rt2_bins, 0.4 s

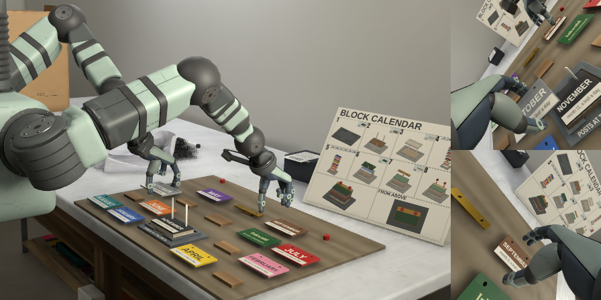R 669 -128 77, 1 -1 -100, 100 0 1, 67, tips 12 0 104, 20 79 105, 5 79 105, -8 34 55. L 463 53 107, 1 1 -100, -100 1 -1, 54, tips 13 -6 104, 20 -73 105, 5 -73 105, -8 -35 49. Base. Camera -303 -1130 566, 61 75 -25, 78 -62 4

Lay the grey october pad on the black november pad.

0 144 117 124 128 128 128 43 128 128 128 128 128 128 128 128 128 128 128 128 124 106 128 128 128 128 129 128 128 128 128 128 128 128 128 128 128 128 128 128 128 128
